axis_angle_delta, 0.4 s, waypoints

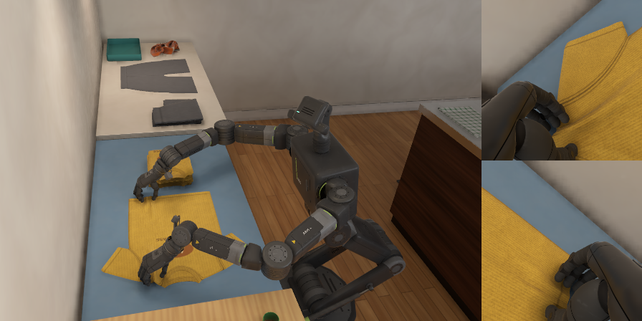R 713 -220 16, 0 0 -100, 100 0 0, 32, tips 15 22 124, 21 69 125, 4 70 125, -12 69 122, -28 70 109. L 715 209 16, 0 0 -100, -100 0 0, 29, tips 15 -24 124, 21 -67 125, 4 -69 125, -12 -69 122, -28 -70 109. Base. Camera 730 1217 1153, -23 -80 -55, -97 24 6

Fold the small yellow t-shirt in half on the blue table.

right position: 0.0 -0.1 -0.2; rotation: -0.50 0.84 -0.20 0.2; gripper: 2.0; thumb: 0.0 0.6 0.0; index: 0.0 -0.8 0.0; middle: 0.0 -0.7 0.0; ring: 0.0 -0.8 0.0; little: 0.0 -0.8 0.0
left position: -0.1 0.0 -0.4; rotation: 0.60 0.79 -0.12 0.2; gripper: 1.6; thumb: 0.0 -0.5 0.0; index: 0.0 0.7 0.0; middle: 0.0 0.8 0.0; ring: 0.0 0.8 0.0; little: 0.0 0.8 0.0
base: 0.0 0.0 0.0
